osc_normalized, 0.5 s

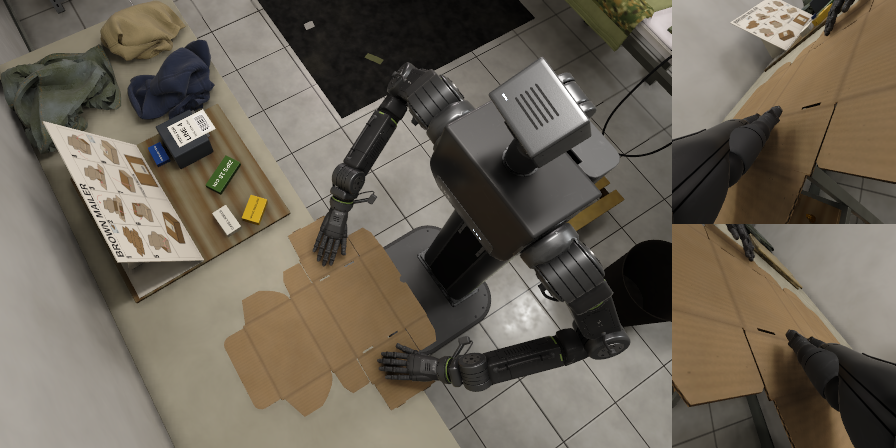R 311 -191 803, 16 13 -98, 75 63 21, 21, tips 47 87 63, 23 119 83, 5 123 92, -14 117 87, -33 100 76. L 327 196 807, 17 -14 -97, -74 64 -22, 19, tips 46 -87 63, 23 -116 86, 5 -122 93, -14 -118 87, -34 -104 70. Base. Camera 596 178 2189, -21 -28 -94, -85 53 3

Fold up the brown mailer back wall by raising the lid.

[-0.380, 0.556, 0.076, -0.133, 0.118, 0.459, 0.44, 0.000, 0.000, 0.000, 0.002, 0.012, -0.009, -0.016, 0.053, -0.049, -0.013, 0.034, -0.035, -0.005, 0.011, -0.010, 0.585, 0.268, 0.122, 0.003, 0.005, -0.357, 0.40, 0.000, 0.000, 0.000, 0.000, -0.028, -0.027, -0.008, -0.052, -0.048, -0.008, -0.024, -0.028, 0.000, 0.000, 0.000, 0.000, 0.000, 0.000]
